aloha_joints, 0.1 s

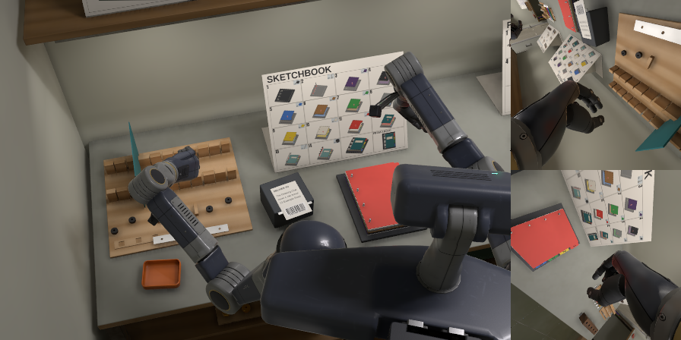R joints -23 90 -44 25 22 -99 -15, 621 19 289, -10 -65 -75, 73 47 -50, 9, tips 15 30 124, 15 64 126, 6 44 74, -10 40 66, -21 39 60. L joints 74 43 -11 80 60 -91 -139, 440 623 223, 71 53 -45, -44 85 30, 11, tips 15 -34 125, 24 -61 125, 7 -60 125, -10 -40 66, -21 -39 60. Torso joints 602. Base. Camera -494 141 1422, 61 18 -77, 23 -97 -4
[1.294, 0.749, -0.192, 1.396, 1.039, -1.580, -2.429, 0.12, 0.015, -0.034, 0.125, 0.024, -0.061, 0.125, 0.007, -0.060, 0.125, -0.010, -0.040, 0.066, -0.021, -0.039, 0.060, -0.399, 1.568, -0.765, 0.436, 0.382, -1.729, -0.255, 0.10, 0.015, 0.030, 0.124, 0.015, 0.064, 0.126, 0.006, 0.044, 0.074, -0.010, 0.040, 0.066, -0.021, 0.039, 0.060, 0.602, 0.000, 0.000, 0.000]

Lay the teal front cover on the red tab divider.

[1.332, 0.850, -0.128, 1.168, 1.115, -1.583, -2.510, 0.12, 0.015, -0.034, 0.125, 0.024, -0.061, 0.125, 0.007, -0.059, 0.125, -0.010, -0.040, 0.066, -0.021, -0.039, 0.060, -0.399, 1.568, -0.765, 0.436, 0.382, -1.729, -0.255, 0.09, 0.015, 0.030, 0.124, 0.016, 0.064, 0.126, 0.006, 0.044, 0.074, -0.010, 0.040, 0.066, -0.021, 0.039, 0.060, 0.602, 0.000, 0.000, 0.000]
